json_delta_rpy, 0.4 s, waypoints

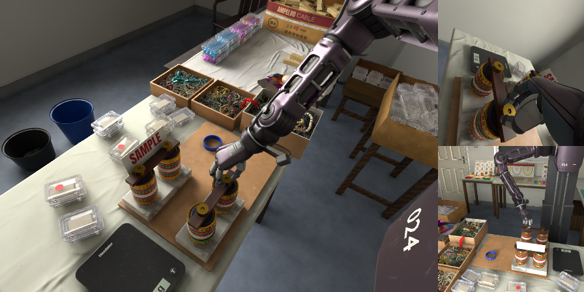R 338 -249 172, 0 0 -100, 75 67 0, 17, tips 12 24 104, 21 52 105, 2 55 105, -8 35 47, -18 35 43. Base. Camera 222 107 693, 26 -63 -73, -89 -46 8

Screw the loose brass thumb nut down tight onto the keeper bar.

{"arm": {"position": {"x": 0.8, "y": -1.3, "z": 0.6}, "rotation": {"roll": 0.0, "pitch": 0.0, "yaw": -3.5}, "grip": 0.03, "thumb": {"thumb_x": 6.8, "thumb_y": 33.2, "thumb_z": -16.9}, "index": {"index_x": -3.7, "index_y": -16.6, "index_z": -6.9}, "middle": {"middle_x": 1.7, "middle_y": -17.9, "middle_z": -8.8}, "ring": {"ring_x": -0.4, "ring_y": -0.5, "ring_z": 0.7}, "little": {"little_x": 0.4, "little_y": -0.4, "little_z": 0.2}}, "base": {"forward": 0.2, "left": 0.0, "turn_left": 0.0}}
